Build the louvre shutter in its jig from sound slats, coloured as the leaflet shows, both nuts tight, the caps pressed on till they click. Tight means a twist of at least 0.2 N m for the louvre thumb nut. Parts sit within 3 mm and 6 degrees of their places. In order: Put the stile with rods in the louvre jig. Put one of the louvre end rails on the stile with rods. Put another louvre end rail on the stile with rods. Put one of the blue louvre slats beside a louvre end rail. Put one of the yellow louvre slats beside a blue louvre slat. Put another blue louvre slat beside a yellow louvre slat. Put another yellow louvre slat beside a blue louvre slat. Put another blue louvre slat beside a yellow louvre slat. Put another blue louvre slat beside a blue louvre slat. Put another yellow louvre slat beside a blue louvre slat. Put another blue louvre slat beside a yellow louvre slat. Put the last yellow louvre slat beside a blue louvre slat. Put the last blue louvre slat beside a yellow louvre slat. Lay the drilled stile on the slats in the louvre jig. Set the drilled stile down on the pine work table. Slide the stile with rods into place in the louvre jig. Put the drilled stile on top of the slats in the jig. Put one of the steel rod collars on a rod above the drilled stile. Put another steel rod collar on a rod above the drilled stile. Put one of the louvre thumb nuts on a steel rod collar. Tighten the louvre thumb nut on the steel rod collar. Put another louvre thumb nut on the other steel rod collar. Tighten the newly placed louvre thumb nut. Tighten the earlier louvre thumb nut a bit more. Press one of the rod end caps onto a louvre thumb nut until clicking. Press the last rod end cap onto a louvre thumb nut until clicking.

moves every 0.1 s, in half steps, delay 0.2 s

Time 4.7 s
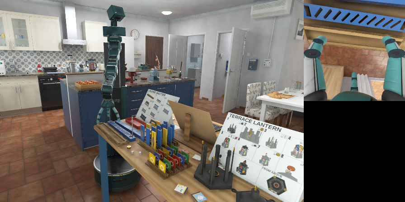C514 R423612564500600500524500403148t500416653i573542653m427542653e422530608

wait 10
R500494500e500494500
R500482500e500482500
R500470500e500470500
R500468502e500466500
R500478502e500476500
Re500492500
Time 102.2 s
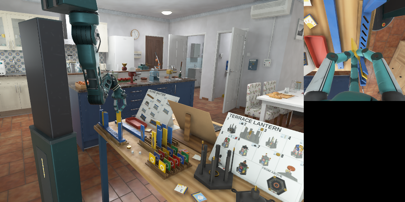C514 R437596568500600493402499479004t500491651i513507653m493504651e423556505

R417504534500480502500
R447514522500486502500
R477522507
R496518500
hold
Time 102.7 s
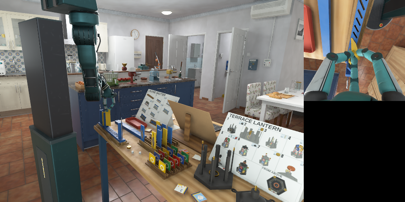C514 R419599575500600492406497465004t500491651i513507653m493504651e417554510

R502500500
hold
hold
R500506500
R500510500
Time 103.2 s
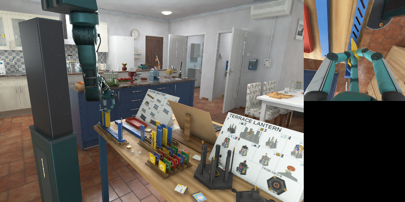C514 R419600575499600492406497465004t500491651i513507653m493504651e417554510

R500516500
R500516500
R500514500
R500510500
R500506500
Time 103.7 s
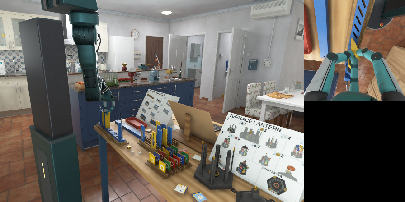C514 R419604575499600492406496465004t500491651i513507653m493504651e417554510

hold
hold
R500500498m509495495
R498500496t500502499i490494495m505497497
R499500494t500496501i497498498m498501500
R499496494t500492502i501501499m493504501
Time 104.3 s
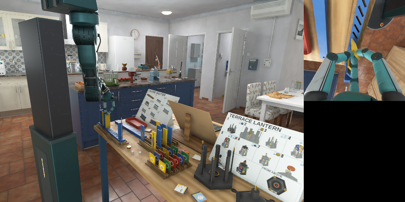C514 R419604575499600492406496465004t500491651i513507653m493504651e417554509

R500486496502496500500t500492502i502501499m492504501
R502474498504492500500t500494501m493504501
R504450497506488499500t500498500
R513432493510486499500t500498500i502501500m497502500
R539438480508494499500t500497500i504502500m497502500
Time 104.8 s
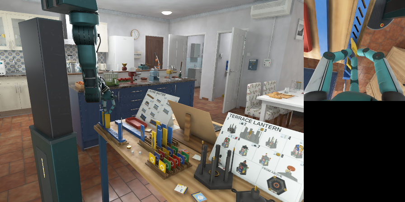C514 R420599574500600495408498460018t500482653i515508652m485509652e417555507

R569458464506506501500t500497500
R588480456502518500500
R596494455500524500500
R596500455500526500500
R596502455500526498500
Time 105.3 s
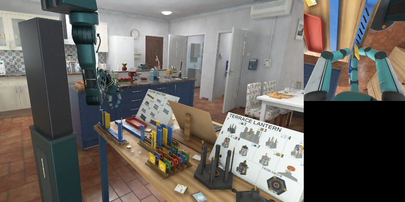C514 R437589566500600500406500467025t500479653i518511652m482510652e423558500

R596502455498526498500
R596502455498526498500
R596502455500526498500
R596500455500526498500
R596500455500526500500
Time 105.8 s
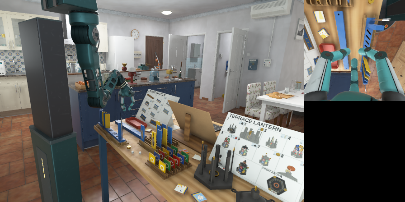C514 R462589554500600500401500490026t500479653i518511652m482511652e429559494

R596500455498526500500
R596500455498526498500
R594502455498526498500
R596502455500526498500
R596500455500524498500
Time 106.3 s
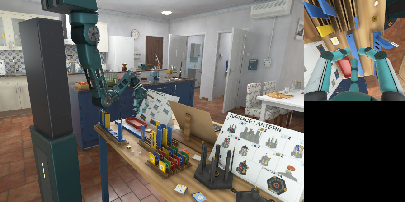C514 R488590542499600500401499514026t500479653i518511652m482511652e436558495

R596500455500526498500
R592504457498526498500
R579520463498522498500
R560536471500516498500
R534540484500508498500
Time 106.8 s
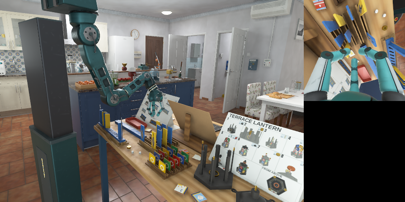C514 R512591530499600500407499536026t500479653i518511652m482511652e448555497

R513532495
R500518500
hold
hold
hold
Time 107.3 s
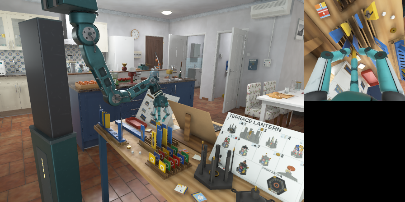C514 R516598528500600500408500539026t500479653i518511652m482511652e449555496

R500508500
R500520500500502500500
R500534500
R500542500
R498538500
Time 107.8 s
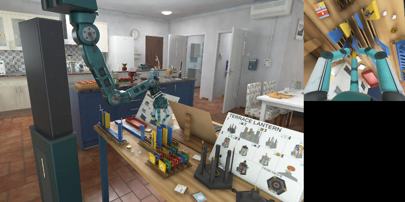C514 R516602528500600500408500540026t500479653i518511652m482511652e448555496

R500526498
R500512500
hold
hold
R500500500t500503500i498499500m502499500
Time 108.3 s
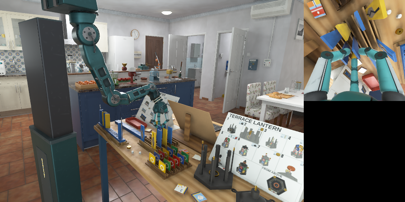C514 R516608528500600500408500540026t500479653i518511652m482511652e448555495

Rt500506500i496497500m504498500
hold
Rt500506500i495497500m504498500
Rt500505500i495497500m504498500
Rt500505500i495497500m504498500
Rt500501500i499500500m504497500
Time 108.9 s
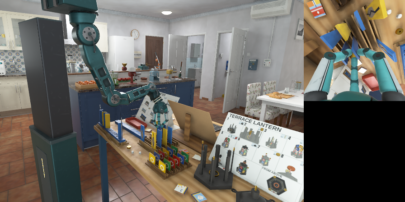C514 R516608528500600500408500540014t500486653i514508653m486508652e448555495

Ri500500499m505497500
Rm505497500
Rm506497499
Rt500503499i496497498m503498498
Rt500507497i491495496m506496495
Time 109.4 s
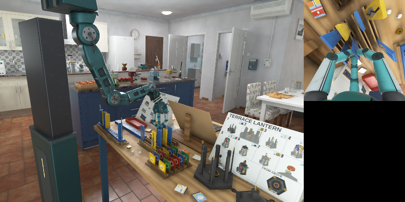C514 R516608528500600500408500540009t500488653i514508653m491505653e448555495

Rt500509495i487493493m510494493
Rt500508495i487492493
Rt500507496
R500490500t500506497
R500480500
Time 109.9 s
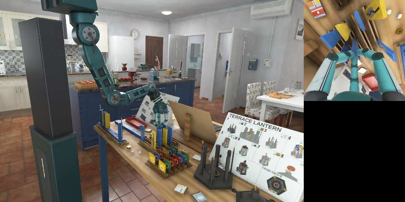C514 R516608528500600500408500540004t500492651i513508653m493504651e448555495

R500464500
R500452500
R500456500
R500470500
R500486500
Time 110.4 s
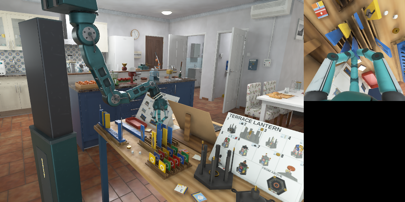C514 R516600528500600500408500540004t500492651i513508653m494504651e448555496

hold
hold
R489500505500498500500
R475500511500494500500
R451500522498488502500
